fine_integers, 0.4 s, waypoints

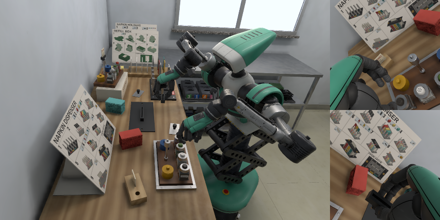R 570 58 258, 6 -4 -100, 95 -29 7, 12, tips 15 32 124, 23 60 125, 6 59 125, -10 43 56, -22 42 51. L 550 307 199, -1 -1 -100, -96 29 0, 35, tips 15 -22 124, 24 -72 125, 6 -72 125, -10 -40 66, -22 -39 59. Base. Camera 929 881 751, -35 -77 -53, -92 37 7
56968,5775,25759,24745,18278,340,1202,1485,3228,12414,2293,6008,12488,589,5853,12508,-1025,4280,5624,-2182,4154,5071,55026,30652,19914,18648,-25139,70,3485,1493,-2205,12405,2385,-7210,12491,610,-7169,12464,-997,-3996,6596,-2168,-3946,5925,0,0,0

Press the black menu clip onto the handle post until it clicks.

56975,5671,25760,24754,18282,348,0,1647,6220,11119,2159,4659,11995,515,4266,11698,-1038,4307,5614,-2127,4109,5153,55024,30537,19944,18652,-25143,55,3424,1479,-2215,12405,2383,-7215,12489,608,-7175,12461,-1004,-4020,6550,-2171,-3963,5923,1939,10011,11
